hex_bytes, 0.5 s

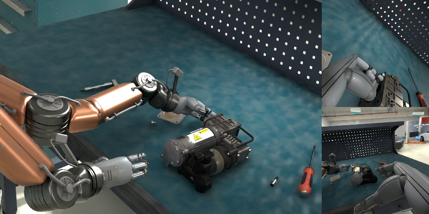R -22 697 865, 2 51 86, 98 -18 8, 81, tips 13 -10 103, 18 89 104, 3 90 105, -11 90 102. L 220 804 1226, 88 18 -44, -32 -47 -82, 0, tips 18 -37 67, 15 -38 103, 5 -37 63, -9 -34 56. Camera 874, 5 54 84, 100 -9 0

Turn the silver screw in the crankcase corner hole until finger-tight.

8048038078018007FF00080080080080080080080080080080080080080B761836801801800FFF8008008008057EE809800800800800800800
